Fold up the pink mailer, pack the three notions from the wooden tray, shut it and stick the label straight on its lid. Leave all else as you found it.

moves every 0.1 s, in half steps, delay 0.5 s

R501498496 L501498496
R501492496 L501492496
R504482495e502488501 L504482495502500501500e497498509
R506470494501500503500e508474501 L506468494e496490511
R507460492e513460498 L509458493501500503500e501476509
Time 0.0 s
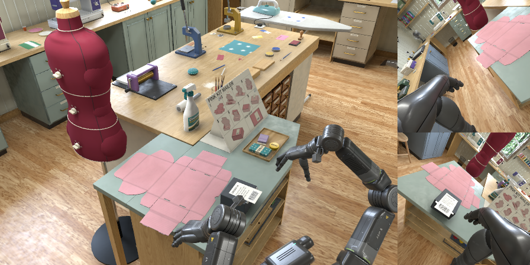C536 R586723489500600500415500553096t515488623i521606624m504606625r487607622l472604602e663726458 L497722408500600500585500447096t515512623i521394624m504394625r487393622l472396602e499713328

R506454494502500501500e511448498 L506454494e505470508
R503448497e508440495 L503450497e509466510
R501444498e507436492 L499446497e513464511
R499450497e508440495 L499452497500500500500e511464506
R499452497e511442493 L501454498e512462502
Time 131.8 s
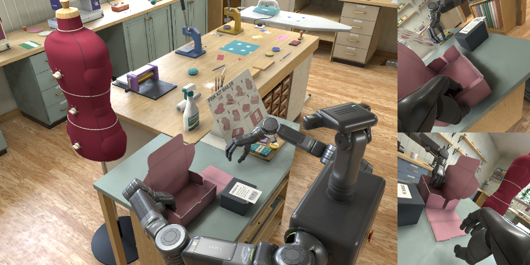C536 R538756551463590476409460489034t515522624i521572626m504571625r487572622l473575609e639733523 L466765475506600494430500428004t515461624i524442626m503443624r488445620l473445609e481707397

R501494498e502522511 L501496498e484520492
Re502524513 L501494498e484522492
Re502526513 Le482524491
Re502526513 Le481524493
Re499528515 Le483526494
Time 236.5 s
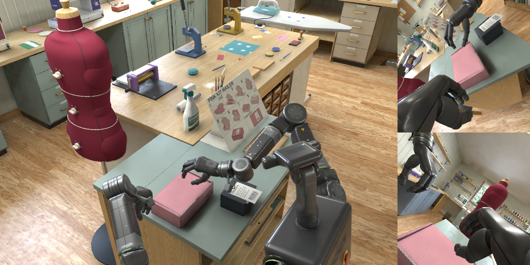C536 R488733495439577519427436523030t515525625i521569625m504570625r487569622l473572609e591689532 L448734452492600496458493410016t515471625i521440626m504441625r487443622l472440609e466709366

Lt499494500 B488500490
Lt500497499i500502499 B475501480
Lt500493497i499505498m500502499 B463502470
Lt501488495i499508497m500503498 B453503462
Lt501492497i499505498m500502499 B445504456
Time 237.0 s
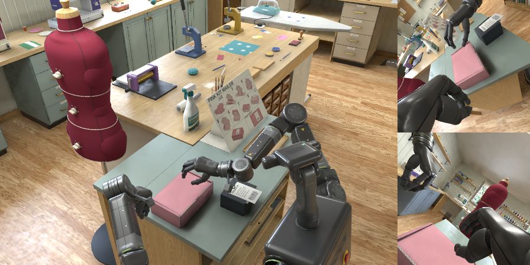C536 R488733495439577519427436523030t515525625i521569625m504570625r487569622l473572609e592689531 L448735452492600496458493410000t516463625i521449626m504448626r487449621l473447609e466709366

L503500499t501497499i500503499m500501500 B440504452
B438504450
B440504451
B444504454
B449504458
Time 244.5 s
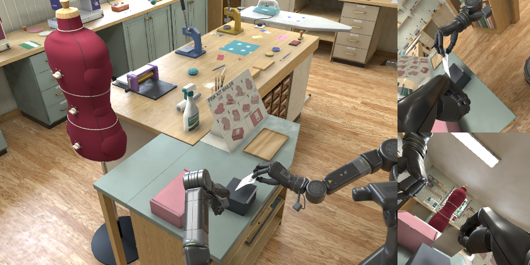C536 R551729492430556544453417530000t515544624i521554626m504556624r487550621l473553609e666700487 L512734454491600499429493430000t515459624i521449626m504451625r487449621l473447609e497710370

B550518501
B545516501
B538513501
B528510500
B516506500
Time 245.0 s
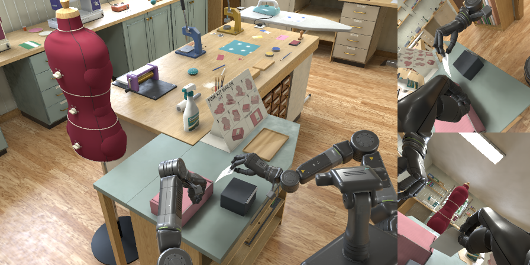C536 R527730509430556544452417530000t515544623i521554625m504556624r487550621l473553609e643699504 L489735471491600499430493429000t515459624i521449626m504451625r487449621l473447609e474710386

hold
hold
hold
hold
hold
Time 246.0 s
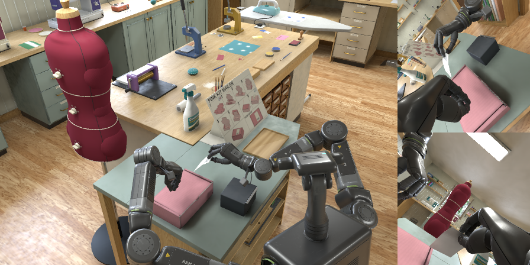C536 R510729521430556544452417530000t515544623i521554625m504556624r487550621l473553609e628699515 L471734484491600499430493429000t515459624i521449626m504451625r487449621l473447609e459710397

R489498490 L492498487500492500500
R461500467499504502500 L471498456500476500500
R435500445497508501500e407488486 L450496427500460500500
R425500437497508501500e394490476 L443498416500454500500
R425496437499508502500e396496471 L452498427500462500500
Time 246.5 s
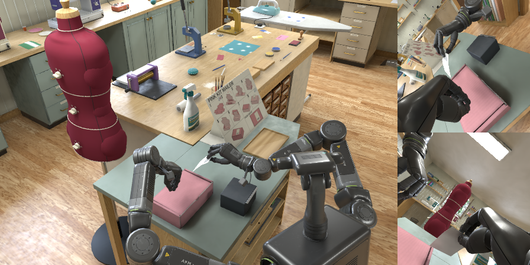C536 R510729521430556544452417530000t515544623i521554625m504556624r487550621l473553609e628699515 L471734484491600499430493429000t515459624i521449626m504451625r487449621l473447609e459709397

R427500442499508502500e400500466 L477498464500480500500
R437500450497506501500e411504464 L498496493
R456500463497506501500e436504471
R475498476
hold
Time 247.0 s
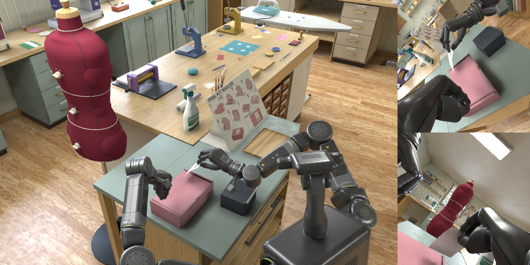C536 R495730510431556546455417533000t515543624i521554625m504556624r487550621l473553609e605698511 L460735468492600496454493412000t515459624i521449626m504451625r487449621l473447609e455712377

R499498496
hold
hold
hold
R506512494500504500500
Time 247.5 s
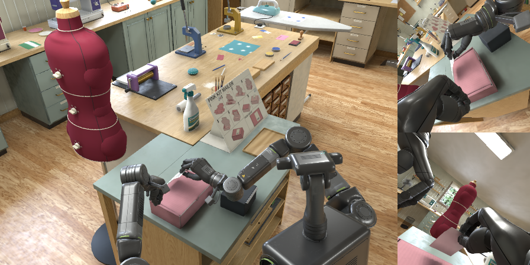C536 R481730500433556549457418537000t515543624i521554625m504556624r487550621l473553609e590699505 L459735466492600496458493409000t515459624i521449626m504451625r487449621l473447609e455712376

R510528489500506500500
R507528492500504500500
R506518496 L504498506
R511516493e494504498 L511506529
R516518491 L518514555
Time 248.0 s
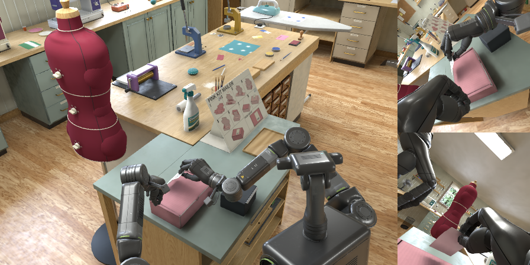C536 R482731499434556549457417537000t515543624i521554625m504556624r487550621l473553609e589699504 L459735466492600496458493410000t515459624i521449626m504451625r487449621l473447609e455712376

R519520490 L522518568
R519524490 L524518570
R517524489 L522516568e509496557
R515526488 L522516568e512494560
R513526492 L522516568
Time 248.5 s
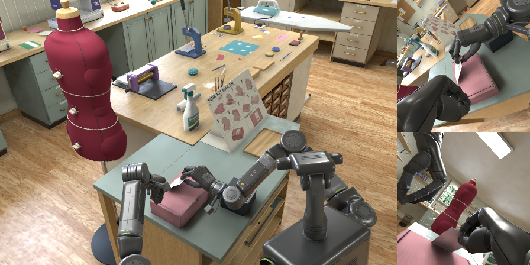C536 R484738497435556551458417538000t515543624i521554625m504556624r487550621l473553609e588702505 L460736472492600496458493410000t515459624i521449626m504451625r487449621l473447609e456712381

R511526493 L522520568
R510524497e492516499 L522518569
R506520496e491510497 L521516565
R505512498 L516512550
Rt501509497i499490496r501498499 L512508532
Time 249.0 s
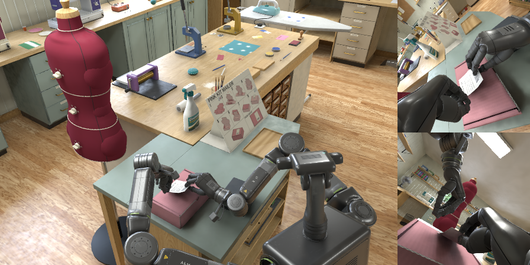C536 R488746495435556551458417538000t515543624i521553625m504556624r487550621l473553609e587707506 L466742491493600495458492410000t515459624i521449626m504451625r487449621l473447609e459711398

L507520515
L503530503
L503530499
L503520499
L501524496
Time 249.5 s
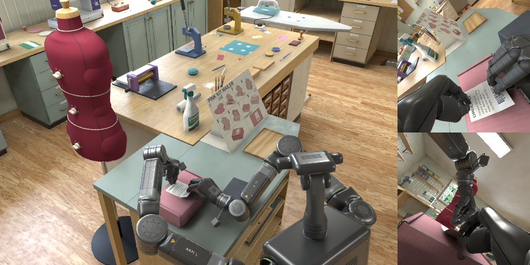C536 R489750494435556551458417538000t515543624i521553625m504556624r487552621l473553609e585709506 L470747506493600495458493410000t515459624i521449626m504451625r487449621l473447609e464712412

L501528496e498506499
L499528496t501492498i499502499
Lt502485495i499506498m500502499
L499528496t503479492i499509497m500504498
hold
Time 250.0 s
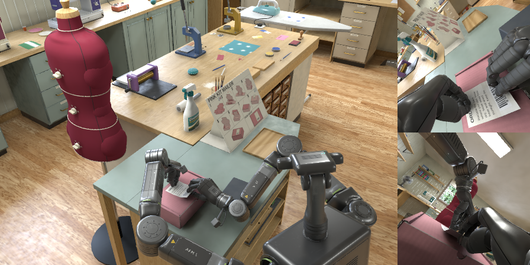C536 R489750494435556551458417538000t515542624i521553625m504555624r488551621l473553609e585709506 L470751507493600497458494409000t514460624i521451625m504451625r487449621l473447609e463715412

Lt503481492i499508496
Lt503486494i499506497m500502498
R499496502 Lt503485494
Lt504481492i500508496m501503498
Rt501511496i499492497m501499500r500498499
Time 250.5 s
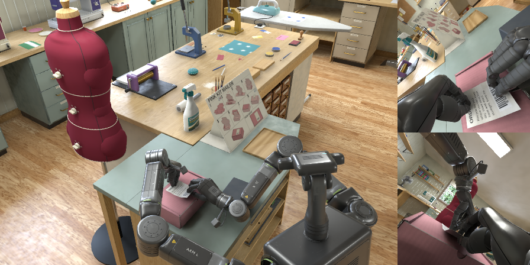C536 R489750494435556551458417538000t515542624i521553625m504555624r488551621l473553609e585709506 L471751507493600497458494409000t514458624i521452625m504452625r487449621l473447609e463714412

hold
hold
R497492503t501508497i499494497m500499500 Li498508497
R495486507t500503499i500498499r500499500
Rt500499500i500501500m500501500r500501500l500501500
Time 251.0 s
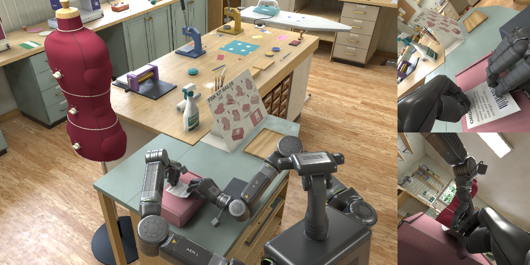C536 R489750494435556551458417538000t515542624i521553625m504555624r488551621l473553609e585709506 L471751508493600497458495409000t514458623i522452624m504451624r487449621l473447609e463714412

R499496504t500498500i500501500r500502500l500502500
Rt500498500i500502500m500502500r500503500l500503500
Rt499497500i500503500m500503500r500503500l500503500
Rt499492500i500506500m500506500r500508500l500506500
Rt499490500r500508501l499509500
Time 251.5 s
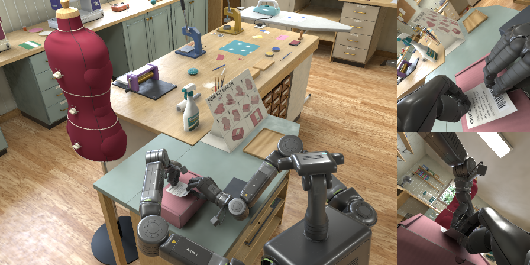C536 R488749495435556550458418538000t515542624i521554625m505556625r487551621l473553609e586708506 L471751508493600497458495409000t513458623i521453624m505451625r487449621l473447609e463714412

R506498496t499490500i500504501m499503501l500507500
R512498491t499493500m499500501
R517498489t500496500r500501500
R522498487t500501500r500501500
R525498484t500503501e503492499
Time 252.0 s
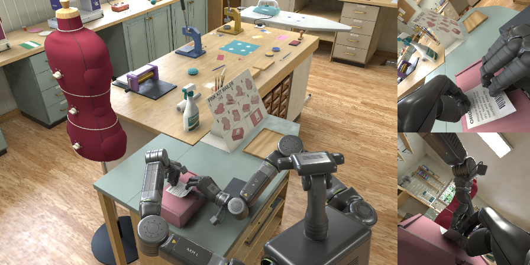C536 R488749495435556551458417538011t515534624i521559625m505561624r487559621l473560609e586708506 L471751508493600497458495409000t513458623i521453624m505451625r487449621l473447609e463714412

R530498481t500501500i500503500m500503500r500503500l500503500
R535492485r500503500
R539486491
R527488495
hold
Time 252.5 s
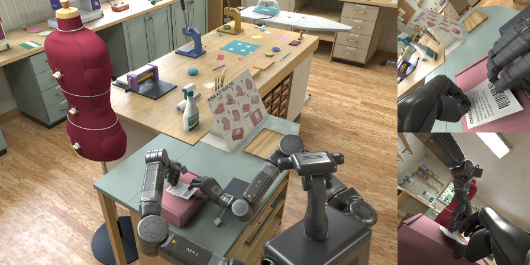C536 R493749492435556551458417538017t515529624i521561626m504562625r487562622l473564609e587708506 L471751508493600497458495409000t513458623i521453624m505451625r487449621l473447609e463714412

hold
hold
hold
R501500498
hold
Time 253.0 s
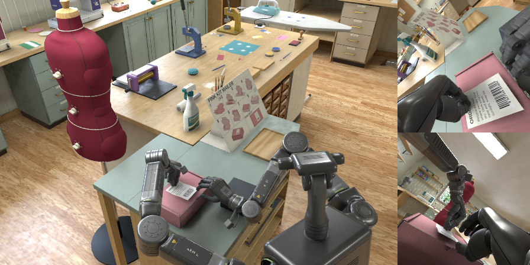C536 R500746489435556551458417538020t515529624i521564626m504564625r487565622l473567609e590706508 L471751508493600497458495409000t513458623i521453624m505451625r487449621l473447609e463714412

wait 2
R507474509498494493500t500495500i500505500m500505500r500505500l500505500e531470507
R518450519495488485500t500490500i500510500m500510500r500510500l500510500e565446513 L498524495497502501500t504482493
R525438526491488484500t500485500i500515500m500515500r500511500l500513500e588440517 L499510491505508504500t504491496i500500499m499498499r500495501l499495501
R527442527491486484500t500483500i500517500m500517500r500513500l500516500e590448511 L500496487513512505500t503507500i501488502m499488501r500488501l499490501
R526446533493486483500t500482500i500518500m500517500r500515500l500516498 L508492484511510504500t502519501i500481501m500484501r500485500l500485500
R531456537492486482500t501485500i500514500m500514500r500517500l500513497 L519492483t501520502i501481501m500482501r501489499l500486499
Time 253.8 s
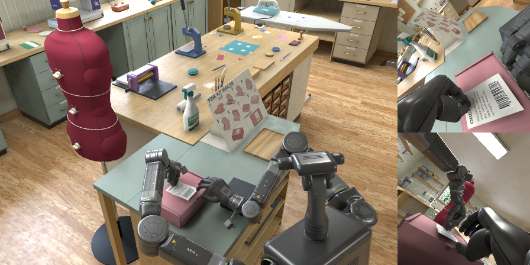C536 R500745490435558549456419537022t515528624i521565626m504566625r487566622l473568609e592704508 L471751508493600497458495409000t513458623i521453624m505451625r487449621l473447609e463714412

R533462544491486484500 L517492489t500514501i500482500r500490500l500490499
R534470553491486484500e585480499 L508496495i499492499r500494500l500494500
R533478556492486482500e574476490 L508502496i499498500m500498500
R532480554493486483500e563474484 L510506495
R530480553493486485500e552470479 L508512495i500501500
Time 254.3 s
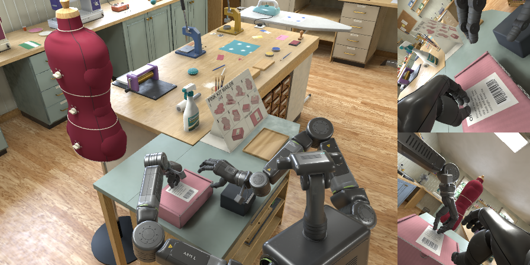C536 R507731498440572536438430537072t515504624i521591626m504590626r487589622l473592608e616691510 L472750505491599505452500412022t515472624i521436626m504435625r487434621l472432610e461715407

R528480551491486484500e540470476 L503516497
R524482540494490487500e526478482 L501522496
R515488524496494492500e511486487 L499526496
R506496513 L499526497
L499524497i501500501
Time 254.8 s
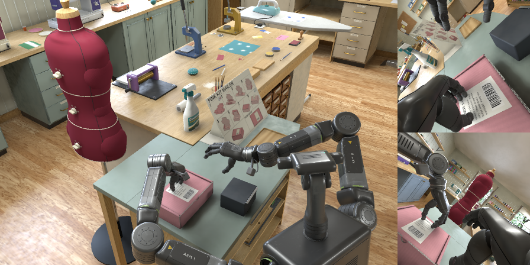C536 R516726512449583523424444532079t515499624i521594626m504594626r487594622l473595607e636684507 L474751504491599505452500412034t515478624i521429625m504429625r487428621l472426610e460715406

L499510497
L505496493i502500501
L532494475
L558498457e491492467
L544504467i499500500e493494472
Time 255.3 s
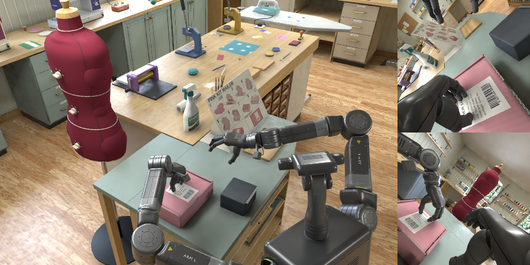C536 R520723518453587517419450530079t515499624i521594626m504594626r487594622l473595607e640680504 L474751504491599506452501412034t514478624i520429625m504429625r487428621l472426610e460716406

L518514485
L503520499
L498524499i500499500
L498524499
L498522499
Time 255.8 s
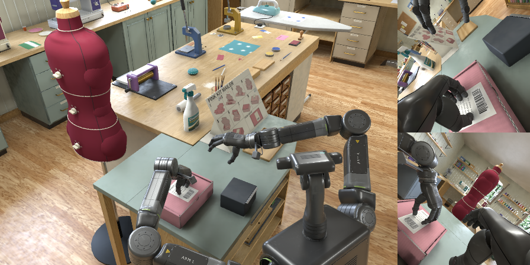C536 R520723518453587517419450530079t515499624i521594626m504594626r487594622l473595607e640680504 L482751498490599505452500412034t515478624i522429626m504429625r487428621l472426610e459714401

L496508499i501497500
L501492496t501499500i501497501
L524492481500500500500
L546494468
L535504472i500501500
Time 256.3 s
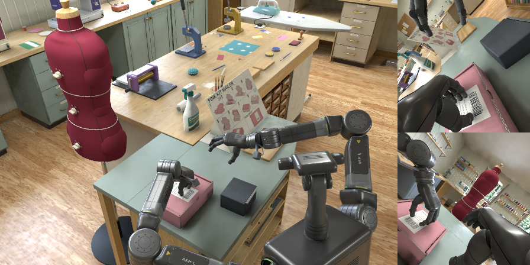C536 R520723518453587517419450530079t515499624i521594626m504594626r487594622l473595607e639680504 L483752498491599506452501412034t515478624i520430625m504429625r487428621l472426610e459715401

L515514488
L503520499e500500500
L500522500e501504504
L498522499e500510506
L498518499t500499500e499506502
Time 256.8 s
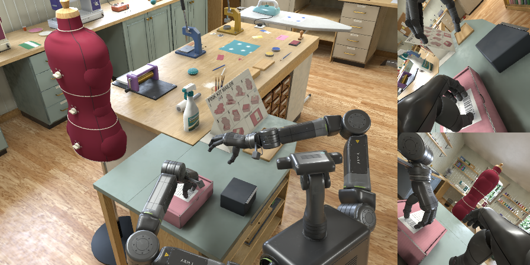C536 R519723518453587517419450530079t515499624i521594626m504594626r487594622l473595607e640680504 L489751494491599505452500412034t515478624i521428626m504429625r487428621l472426610e458714397

L498492499
L498468499
L501464498
L503480497
hold
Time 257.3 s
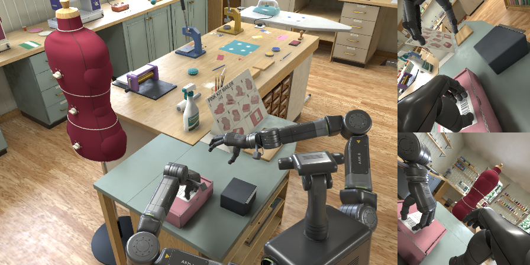C536 R520723518453587517419450530079t515499624i521594626m504594626r487594622l473595607e639680504 L489752494491599506452501412034t515478624i521429625m504429625r487428621l472426610e458714397

hold
hold
hold
hold
L500500500
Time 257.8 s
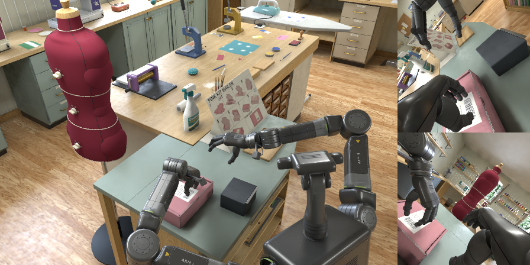C536 R520723518453587517419450530079t515499624i521594626m504594626r487594622l473595607e640680504 L489747494491599505452500412034t515477624i521428626m504429625r487428621l472426610e458712398

hold
hold
hold
R511498504t500495500i500506500m500506500r500506500l499504498e511512506 L488464481503488497500t500506500i500495500m500494500r500494500l500494500
R522498510t500492500m500509500r500508500l499506497e523524513 L476432461506476494500t500512500i500489500m500489500r500489500l500489500
R527498514i500507500r500507500e529528515 L465428443508472495500t500516500i500485500m500484500r500486500l500485499
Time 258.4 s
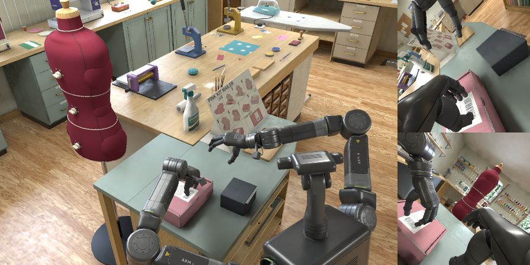C536 R519723518453587517419450530079t515499624i521594626m504594626r487594622l473595607e640680504 L489747494491599505452500412034t515477624i521428626m504429625r487428621l472426610e458712398

R527498514e527528514 L459446432506472494500t500518500i500483500m500483500r500483500l500485498
R527500514e525520507 L451466423506472494500m500488500r500487500
R524498515 L449478422507474492500l500495498
R524498515 L448480420507472492500
R525498513e525516503 L450482420506472494500
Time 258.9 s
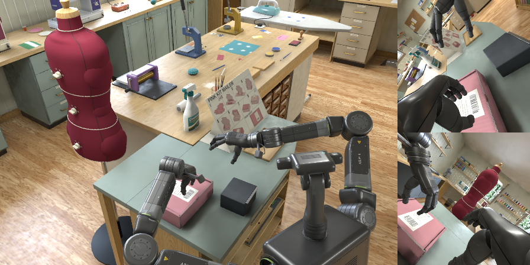C536 R523723520453587517419450530094t515492624i521601626m504602626r487602622l472599605e644684506 L484737487493599508465505407055t515488624i521418626m504418625r487418622l472415610e457709389

R527500514e527526508 L451482418506472494500
R529500515e524522504 L453482424505474493500l500497499
R527498514 L462486440504480495500
R525498513 L478490460503488497500
R516498510 L490494481501494498500
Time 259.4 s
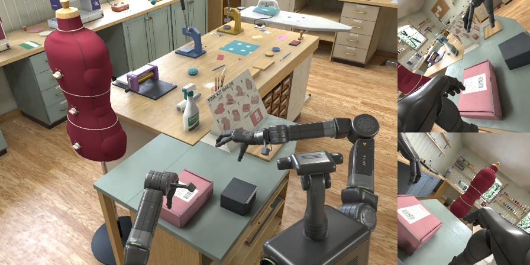C536 R530723524453587517419450530095t515491624i521601626m504603626r487603622l472600605e651688506 L470730466497599514491514401079t515501624i521407626m504406625r487405622l472407608e456714364

hold
hold
hold
hold
R503498499500498500500
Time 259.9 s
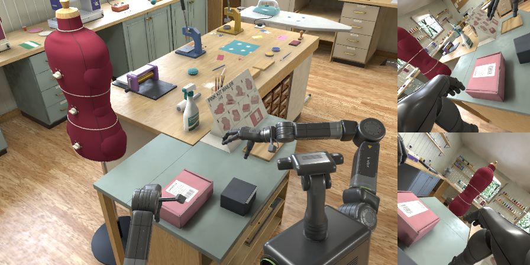C536 R536723528453587517419450530095t515491624i521601626m504603626r487603622l472600605e657692507 L461727452499598518508518402079t515501624i521407626m504406625r487405622l472404607e459718350

R503498499 L503496499
L503496499
hold
hold
hold
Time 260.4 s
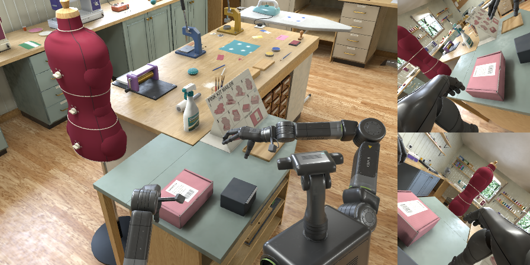C536 R535723528453587517418450529095t515491624i521601626m504603626r487603622l472600605e656692507 L461727452499599517508517402079t515501624i521407626m504406625r487405622l472404607e459718351

hold
hold
hold
hold
hold
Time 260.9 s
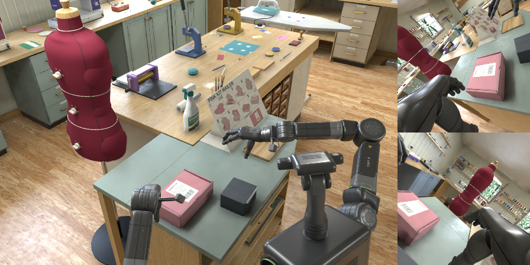C536 R535723528453587517418450529095t515491624i521601626m504603626r487603622l472600605e656692507 L461727452499599517508517402079t515501624i521407626m504406625r487405622l472404607e459718351

hold
hold
hold
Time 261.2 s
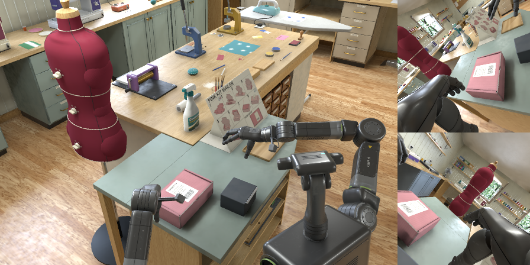C536 R535723528453587517418450529095t515491624i521601626m504603626r487603622l472600605e657692507 L461727452499599517508517402079t515501624i521407626m504406625r487405622l472404607e459718351

hold
hold
hold
hold
L503496499
hold
hold
L503498499
done
